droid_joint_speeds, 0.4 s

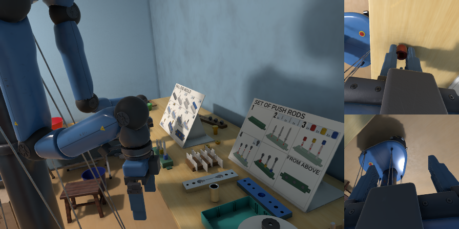R joints 25 -9 122 0 -113 -13, 341 -340 197, 0 0 -100, -22 -98 0, 94. L joints 46 -4 86 0 -82 59, 306 446 24, 0 0 -100, 97 26 0, 20. Torso joints 829. Base. Camera 402 -856 573, 5 95 -31, 99 -8 -10

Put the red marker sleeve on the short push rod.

[0.00, 0.00, 0.00, 0.00, 0.00, 0.00, 0.00, 0.00, -0.03, 0.16, 0.00, -0.13, 0.00, 0.99, 0.000, 0.000, 0.000, 0.000]
